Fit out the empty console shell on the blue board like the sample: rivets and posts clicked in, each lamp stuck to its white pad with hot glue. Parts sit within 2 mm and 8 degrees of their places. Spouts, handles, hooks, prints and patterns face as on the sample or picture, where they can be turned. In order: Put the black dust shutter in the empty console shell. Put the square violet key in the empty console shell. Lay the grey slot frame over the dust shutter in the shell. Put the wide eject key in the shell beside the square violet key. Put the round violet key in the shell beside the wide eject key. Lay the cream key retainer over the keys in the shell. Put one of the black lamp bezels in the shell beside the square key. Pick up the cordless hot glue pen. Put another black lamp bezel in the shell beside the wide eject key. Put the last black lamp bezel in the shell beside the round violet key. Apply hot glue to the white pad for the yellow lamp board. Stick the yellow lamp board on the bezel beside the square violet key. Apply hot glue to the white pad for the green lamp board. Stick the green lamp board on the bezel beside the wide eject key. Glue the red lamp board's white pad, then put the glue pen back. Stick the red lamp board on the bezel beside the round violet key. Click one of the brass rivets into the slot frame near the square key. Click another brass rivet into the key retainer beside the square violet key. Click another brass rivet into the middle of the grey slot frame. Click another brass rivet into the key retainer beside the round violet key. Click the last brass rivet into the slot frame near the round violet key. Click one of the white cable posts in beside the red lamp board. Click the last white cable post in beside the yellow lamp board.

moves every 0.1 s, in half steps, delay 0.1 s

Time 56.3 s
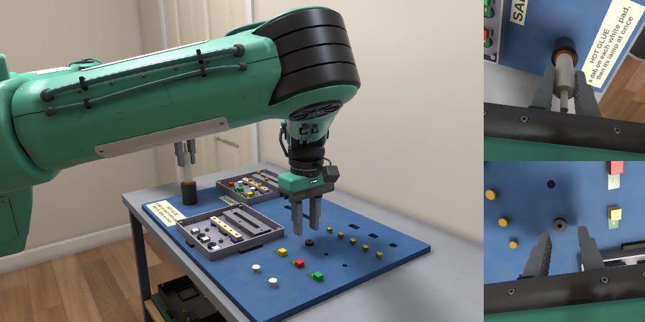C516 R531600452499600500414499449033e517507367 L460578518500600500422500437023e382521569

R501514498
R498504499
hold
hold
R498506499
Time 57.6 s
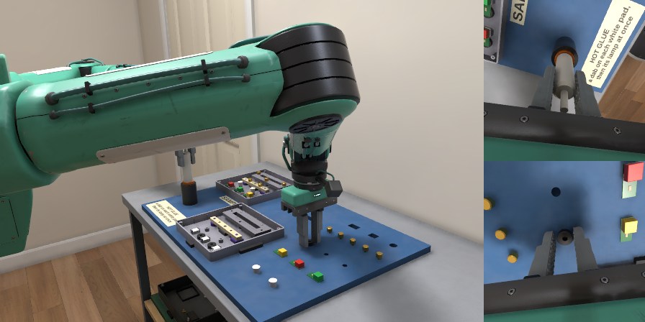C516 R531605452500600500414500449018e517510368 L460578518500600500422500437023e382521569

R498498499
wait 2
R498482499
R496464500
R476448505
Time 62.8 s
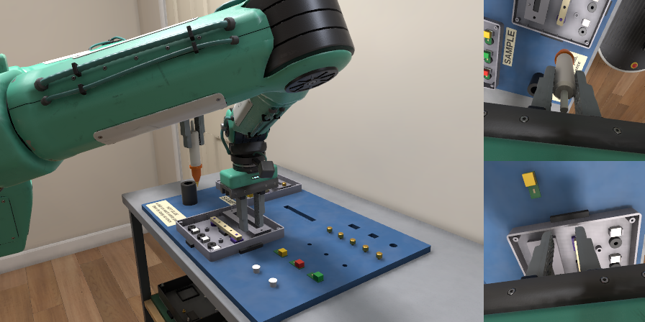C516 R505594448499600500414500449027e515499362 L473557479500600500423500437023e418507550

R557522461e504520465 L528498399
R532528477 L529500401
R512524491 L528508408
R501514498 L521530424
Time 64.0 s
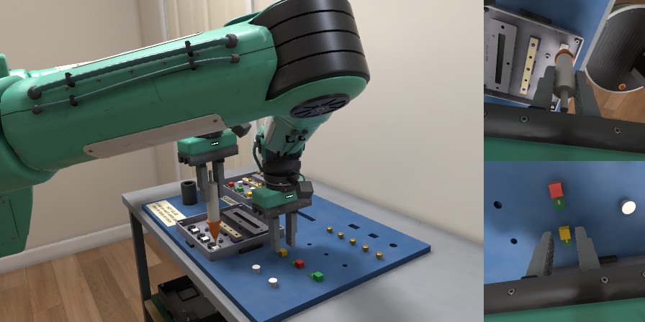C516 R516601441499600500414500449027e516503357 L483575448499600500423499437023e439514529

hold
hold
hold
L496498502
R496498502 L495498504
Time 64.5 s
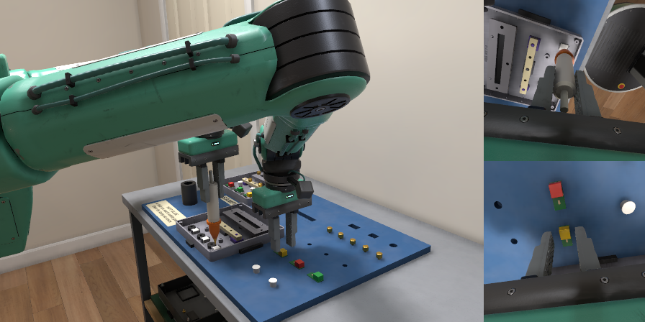C516 R516601441499600500414500449027e516503357 L482575448499600499423499437023e439514529

hold
hold
hold
R497506501 L498502499501500498500
R497514501 L498506499
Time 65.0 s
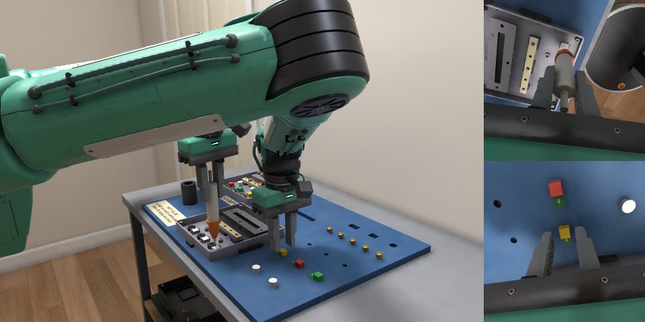C516 R516601442499600500414500449027e516503358 L482575448499600499423499437023e439514530

R497516501 L498508499
R498514499 L498508499501502498500
L498504499
hold
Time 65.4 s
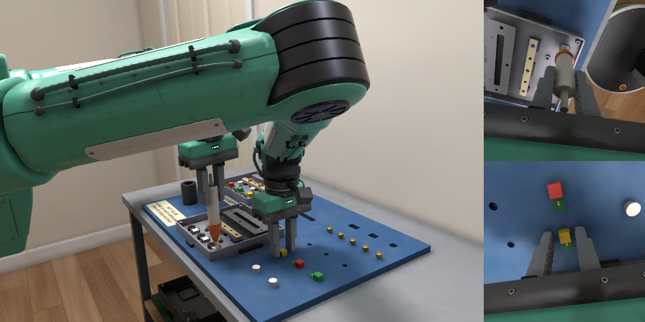C516 R516604442499600500414500449027e516505358 L483577448500600500422500437023e439515529

R497498501
R497498501498500499473
hold
hold
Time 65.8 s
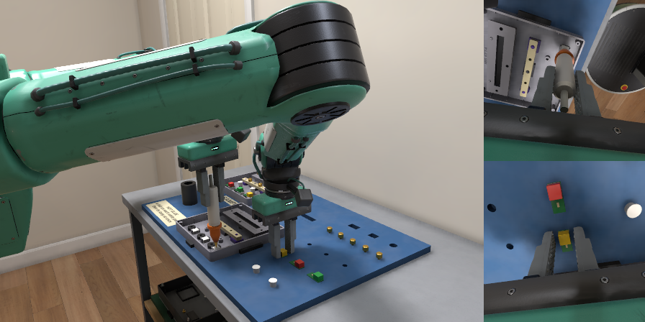C516 R516604442500600500414500449012e516505359 L483577448500600500422501437023e439515529

hold
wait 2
R497480501 L496480502
R495462501 L493462508
R476448505 L479456529
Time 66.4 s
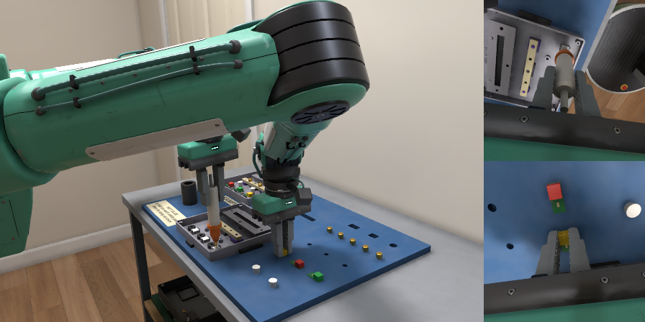C516 R516602442500600500414500449012e516503358 L483575448500600500422501437023e438513530

R456448509 L465462553
R427462515e493470519 L452476579
R407482518500500500500e495476532 L445490588
R398494520e497486542 L442498593
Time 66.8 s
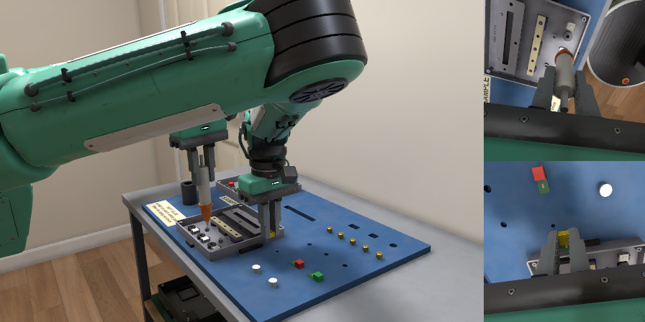C516 R505593444500600500414500449012e515497361 L475569460501600500422501437023e426511543

R401500519e497490545 L444498590
R413508515 L449500581
R431516511 L458500568
R459522507 L470504548e454504529
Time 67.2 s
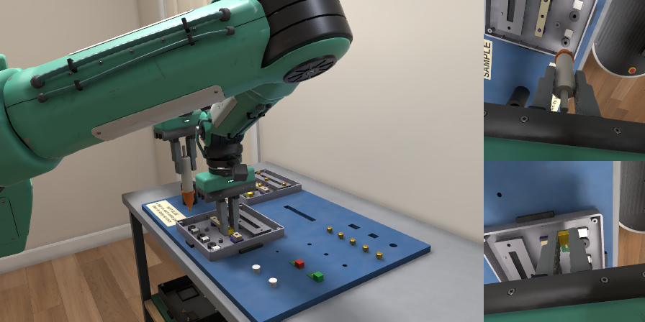C516 R486594447500600500414500449012e514496370 L464569479501600500422500438023e410513557

R482522503 L482506527e472502516
R494514499 L491504511e486502508
hold
hold
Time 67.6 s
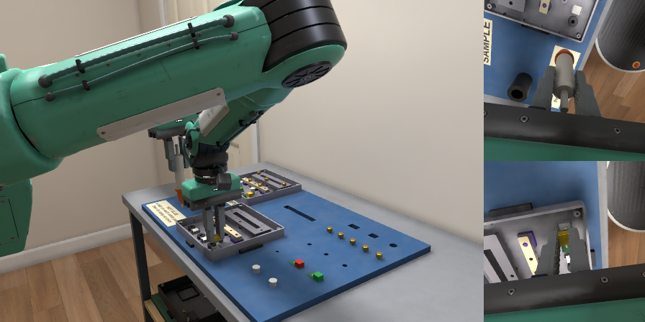C516 R482598448500600500414500449012e514498373 L461570485500600500422500437023e405513559

hold
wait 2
L499500497
R501498498 L500500496
hold
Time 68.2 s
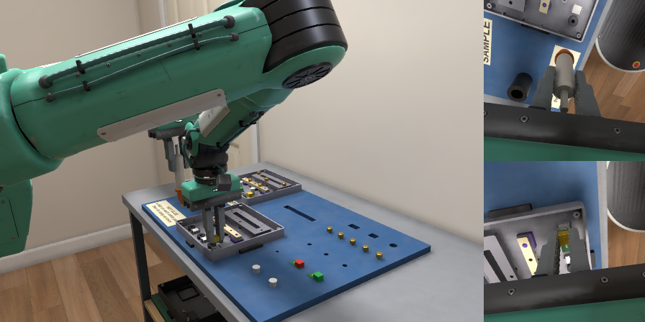C516 R482598448500600500414500449012e514498373 L461570484500600500422500437023e406513559

R499500497
hold
hold
R498500499501498498500
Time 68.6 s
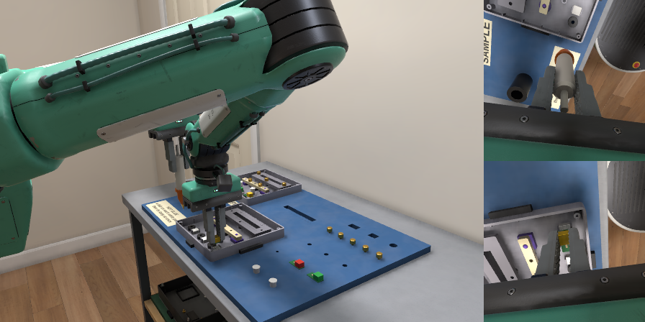C516 R482598448500600500414500449012e514498373 L461570484500600500422500437023e406513559

R497502498
R497506498
R498508499
R498508499
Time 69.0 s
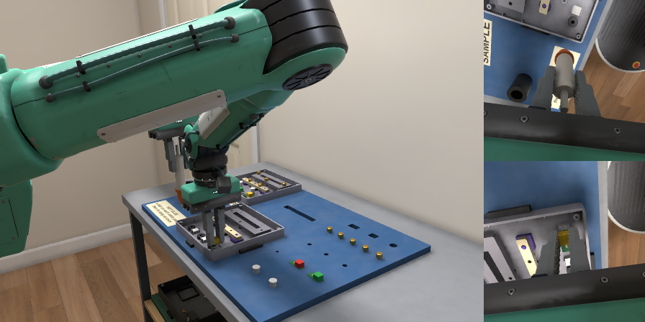C516 R482600448500600500414500448012e514498373 L461570484500600500422500437023e406513559

R498508499
R498508499
R498508499
hold
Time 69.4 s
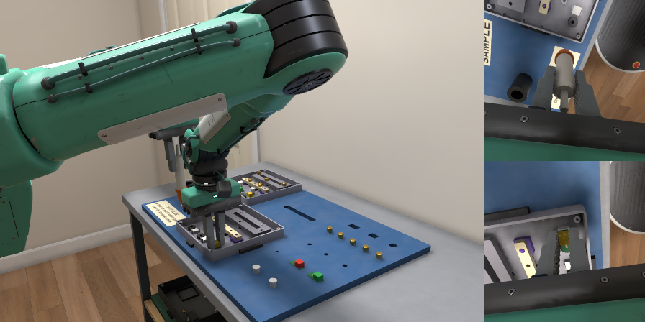C516 R481601448500600500414500448012e515500374 L461570484500600500422500437023e406513559

R498504499
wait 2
R498502499
R498500499500500500510
R498500499500500500505
hold
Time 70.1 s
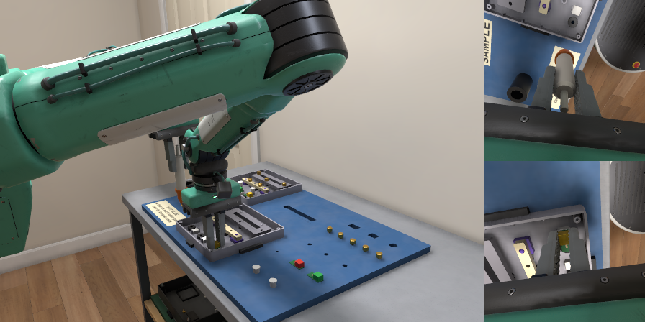C516 R481602448500600500415500448022e515500374 L461570484500600500422500437023e406513559

hold
R499496497 L499496497
R502480497 L506496485
R511464493501500498510 L515498470
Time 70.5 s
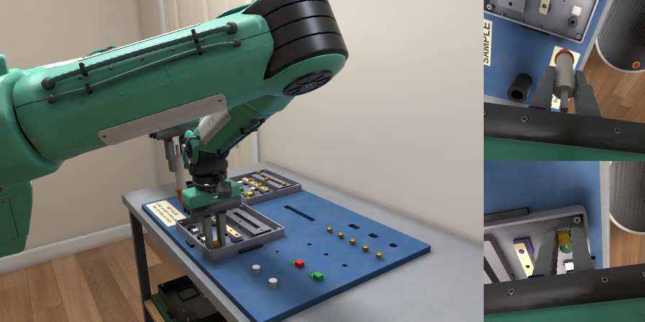C516 R482600448500600500414500448017e514499373 L461570483500600500422500437023e407513558

R536462477 L527498449
R562470460e500486431 L539496432500498500500
R583484444e499496417 L545498422
R592494440e499506414 L545500422
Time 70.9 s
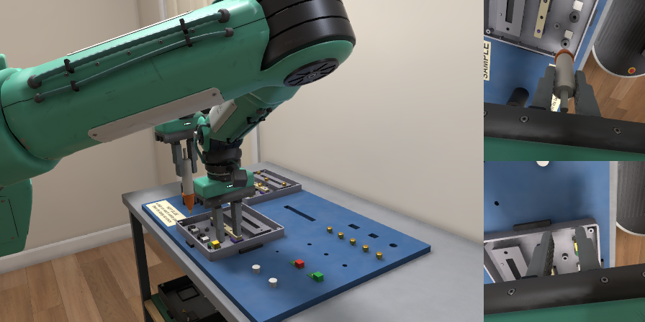C516 R494594441501600501415501448027e514496359 L469570470500600500423500437023e420512549

R595498439e496514422 L537508431500500500500
R597498440e494514425 L528514447
R594498441e493516436 L514520471
R593500443500502500500e494528439 L506520490
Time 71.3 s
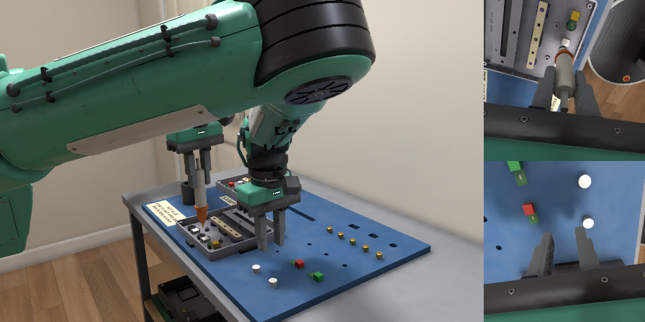C516 R515594428501600501415501448027e513499343 L476573459500600501423500437023e430514540

R583508448e497544445 L498512499
R566520457
R541528473498500499500 L497498501
R518526489
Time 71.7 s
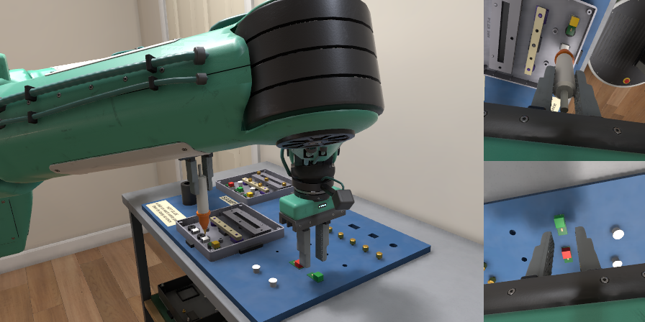C516 R530598418500600501414500449027e512506334 L476575459500600500423500437023e431515539

R503514499
R497504501
hold
hold
hold
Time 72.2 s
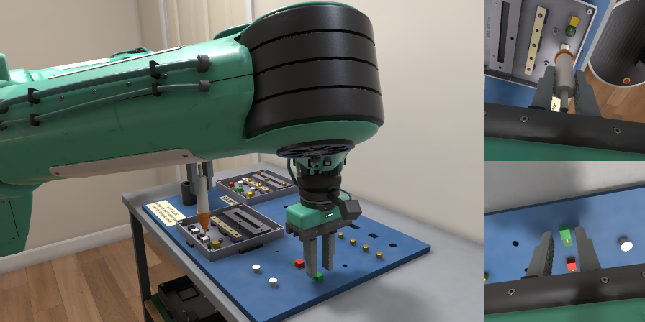C516 R530601418500600500414500449027e512507334 L476575459500600500423500437023e431515539

hold
R496496502 L496498502
hold
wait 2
R497506501 L497502501
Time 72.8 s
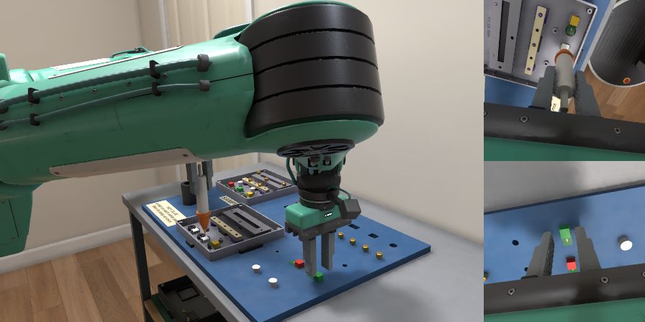C516 R530600418500600500414500449027e513507334 L476575459500600500423500437023e431515539

R495516501499500502500 L497506501
R496518502 L496510500499500502500
R499512502 L496508500
R498506499 L497504501
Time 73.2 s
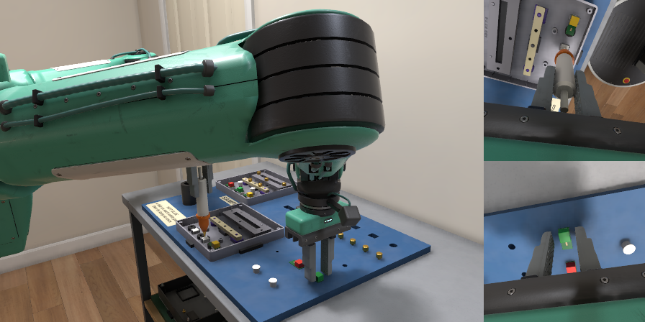C516 R530604419499600500414499449027e513508336 L476577459499600500423499437023e431516540

hold
hold
R497498501500500500473
hold
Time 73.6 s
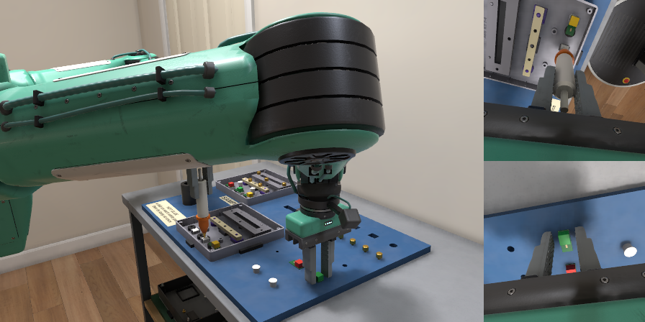C516 R530604418499600500414499449015e513509335 L476577459499600500423499437023e431516540

hold
hold
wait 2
R497482501 L496480502
R495464504 L493462508
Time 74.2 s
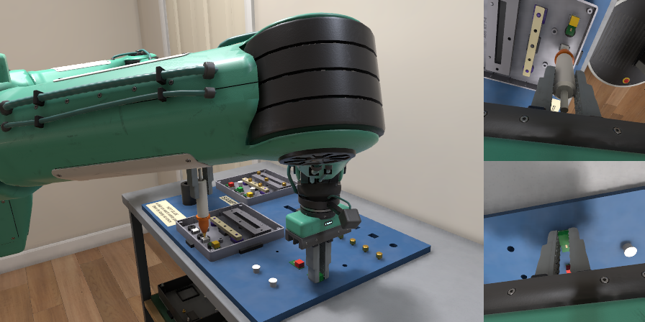C516 R530603418499600500414499449012e513508335 L476576459499600500423499437023e431516540

R480450514 L479454529
R462448526 L464462555e451480546
R439464546 L452476579e430488561
R423484557e509482553 L446490589e420496567
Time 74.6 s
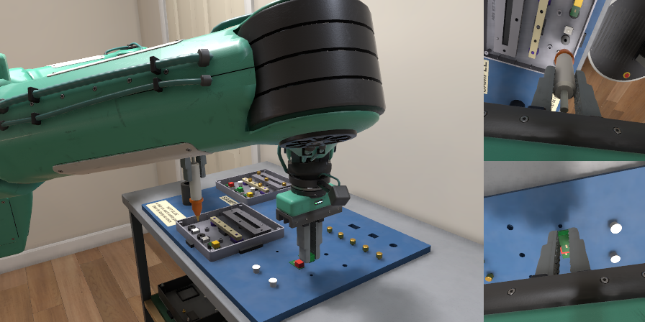C516 R523594424500600500414500449012e513504338 L470569469499600500423499437023e421511548

R417494561e511484562 L444498593
R417496561e510490566 L444500590
R417498561501500498500e509494572 L449500581
R415500560e507494576 L457500567
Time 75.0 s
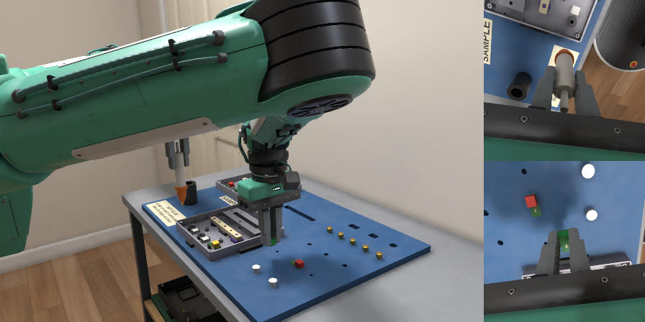C516 R505594437500600500414500449012e515501352 L458569488499600499423499437023e401512561

R415500560e504494581 L470504548
R417498561e501496583 L481508528
R419498560e497498586 L490506513
R420500558e493500588
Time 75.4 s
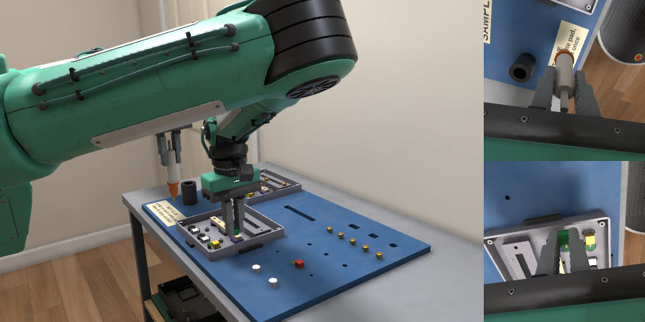C516 R488594450500600500414500449012e515499370 L454570496499600500423499437023e393514565

R430506550
R440512540
R463518525
R482518511
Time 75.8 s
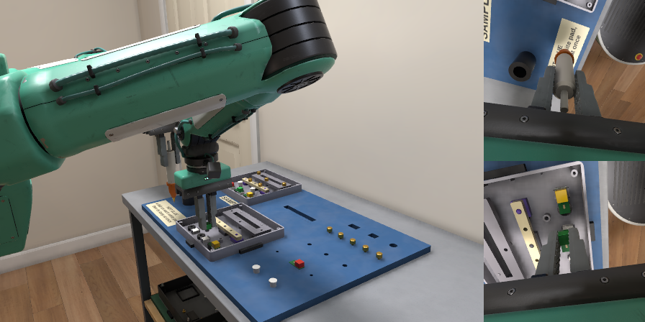C516 R475596459500600500414500449012e513501384 L454570496499600500423499437023e393514565

R495512501
hold
hold
hold
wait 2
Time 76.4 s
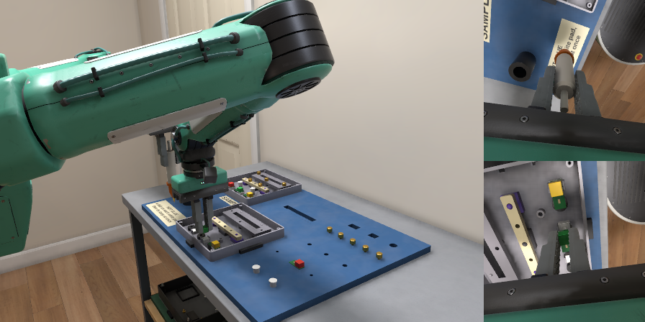C516 R475598460500600500414500449012e513502385 L454570496499600500423499437023e393514565

R500500496 L500498496
hold
R500500496
hold
hold
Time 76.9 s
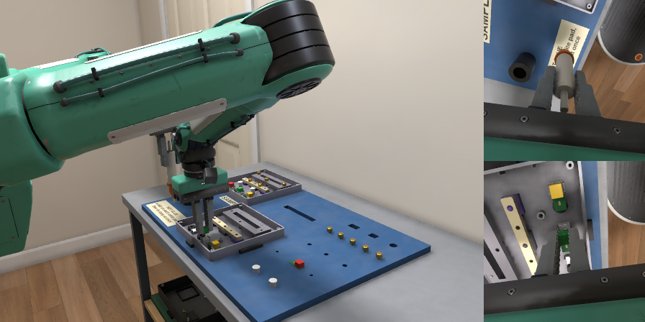C516 R475598459500600500414500449012e513502384 L454570495499600500423499437023e393514565

hold
R498502499
R498506499502498501500
R498508499
R499506497
